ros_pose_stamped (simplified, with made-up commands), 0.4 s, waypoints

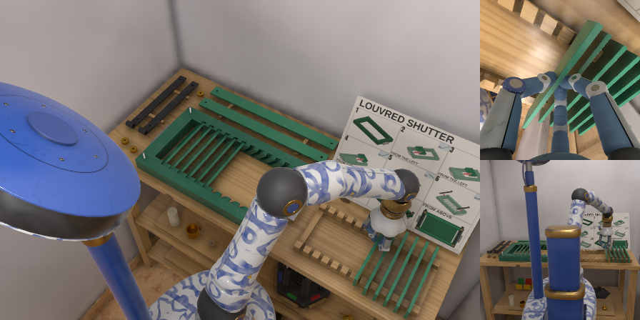R 465 -216 74, 0 0 -100, 3 -100 0, 2, tips 0 -13 146, 3 5 145, -6 5 144. Base. Camera -253 -302 1220, 50 37 -78, 57 -82 -3
pose: {position: {x: 0.4651, y: -0.2160, z: 0.0741}, orientation: {x: 1.000, y: 0.013, z: 0.002, w: 0.000}}
gripper: {position: 0.0016}
thumb: {thumb_x: 0.0000, thumb_y: -0.0128, thumb_z: 0.1459}
index: {index_x: 0.0032, index_y: 0.0047, index_z: 0.1451}
middle: {middle_x: -0.0063, middle_y: 0.0048, middle_z: 0.1442}
base: {forward: 0.0000, left: 0.0000, turn_left: 0.000}

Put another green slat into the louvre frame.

pose: {position: {x: 0.4690, y: -0.1675, z: 0.1270}, orientation: {x: 0.999, y: 0.014, z: 0.005, w: -0.044}}
gripper: {position: 0.0377}
thumb: {thumb_x: 0.0000, thumb_y: 0.0179, thumb_z: 0.1244}
index: {index_x: -0.0283, index_y: -0.0165, index_z: 0.1095}
middle: {middle_x: 0.0256, middle_y: -0.0150, middle_z: 0.1118}
base: {forward: 0.0001, left: -0.0002, turn_left: 0.000}
